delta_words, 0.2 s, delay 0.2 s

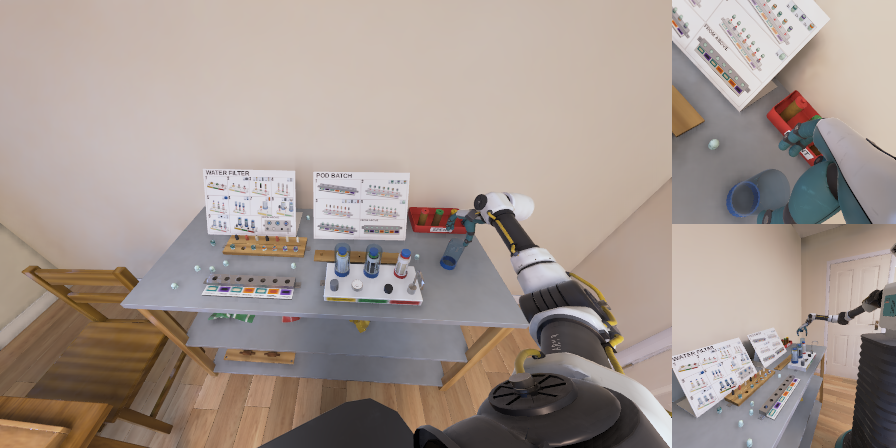R 438 553 593, -1 100 0, -22 0 98, 72, tips 15 3 125, 24 90 126, 6 90 125, -10 40 66, -21 39 60. Base. Head -22 40. Camera 723, 0 64 76, 100 0 0

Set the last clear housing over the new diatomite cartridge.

R right 14 down 4 away 6 cw 1 tipright 1 open 1t500500500i500500500m500500501r500500500l500500500 B500500500 E500500
